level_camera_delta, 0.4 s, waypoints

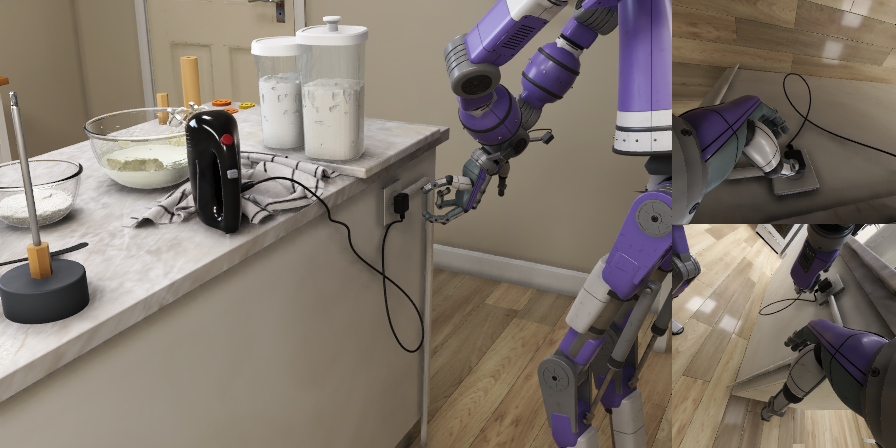R 353 653 1871, -12 99 12, -71 0 -70, 96, tips 16 -12 123, 21 106 124, 4 106 125, -13 107 122. L 188 589 1662, -97 13 -20, -12 -99 -6, 44, tips 16 -17 124, 24 -76 125, 6 -76 125, -10 -40 66. Base. Camera 1346, -1 36 93, 100 2 0

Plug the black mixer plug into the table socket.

R500500500500500500499m500501500 L494500494502520503489t499494500i500507500m500507500r500500500 B500500500
